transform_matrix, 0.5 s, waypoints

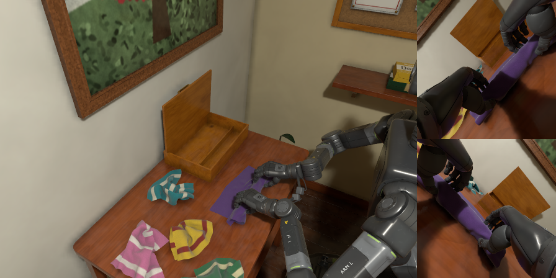R 462 -6 36, 45 -3 -89, 88 21 43, 32, tips 16 23 125, 20 73 126, 4 68 125, -13 63 122, -28 64 110. L 476 144 36, 45 -3 -89, -83 36 -43, 31, tips 17 -23 125, 20 -71 126, 3 -67 126, -12 -61 122, -28 -63 109. Camera 237 894 982, 37 -69 -62, -88 -47 0
right matrix: -0.172 0.878 0.446 0.462 0.978 0.208 -0.032 -0.006 -0.121 0.431 -0.894 0.036; gripper: 0.032; thumb: 0.016 0.023 0.125; index: 0.020 0.073 0.126; middle: 0.004 0.068 0.125; ring: -0.013 0.063 0.122; little: -0.028 0.064 0.110
left matrix: -0.337 -0.828 0.448 0.476 -0.932 0.361 -0.034 0.144 -0.133 -0.429 -0.893 0.036; gripper: 0.031; thumb: 0.017 -0.023 0.125; index: 0.020 -0.071 0.126; middle: 0.003 -0.067 0.126; ring: -0.012 -0.061 0.122; little: -0.028 -0.063 0.109

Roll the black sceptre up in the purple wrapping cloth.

right matrix: -0.200 0.963 0.179 0.472 0.978 0.206 -0.017 -0.007 -0.053 0.171 -0.984 0.035; gripper: 0.018; thumb: 0.016 0.045 0.119; index: 0.020 0.058 0.123; middle: 0.004 0.061 0.123
left matrix: -0.370 -0.911 0.184 0.485 -0.927 0.375 -0.009 0.144 -0.061 -0.174 -0.983 0.036; gripper: 0.016; thumb: 0.017 -0.045 0.119; index: 0.020 -0.058 0.123; middle: 0.004 -0.059 0.123; ring: -0.012 -0.062 0.122
